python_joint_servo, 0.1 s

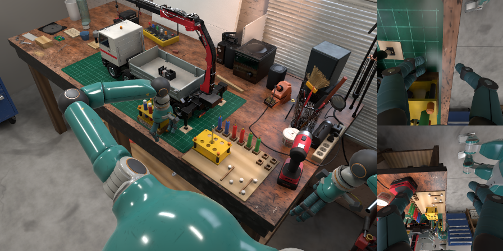R joints 117 100 -61 134 124 -78 -108, 360 -191 989, 4 33 -94, -99 12 0, 110, tips 0 -64 146, 12 63 147, -12 63 147. L joints 80 103 -54 114 -79 82 -156, 439 398 856, 0 -1 -100, -99 16 0, 60, tips 0 40 146, 12 -38 147, -12 -38 147. Torso joints 367. Base. Camera -227 -184 1735, 60 41 -69, 57 -82 0
right.servo_j([2.044, 1.742, -1.066, 2.338, 2.163, -1.364, -1.891])
right.gripper.move(0.110)
right.move_thumb(0.000, -0.064, 0.146)
right.move_index(0.012, 0.063, 0.147)
right.move_middle(-0.012, 0.063, 0.147)
left.servo_j([1.405, 1.804, -0.936, 1.983, -1.378, 1.434, -2.715])
left.gripper.move(0.060)
left.move_thumb(0.000, 0.040, 0.146)
left.move_index(0.012, -0.038, 0.147)
left.move_middle(-0.012, -0.038, 0.147)
torso.move(0.367)
base.move(0.000, 0.000, 0.000)

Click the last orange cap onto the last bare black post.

left.servo_j([1.393, 1.825, -0.939, 1.990, -1.370, 1.418, -2.728])
left.gripper.move(0.073)
left.move_thumb(0.000, 0.048, 0.146)
left.move_index(0.012, -0.047, 0.147)
left.move_middle(-0.012, -0.047, 0.147)
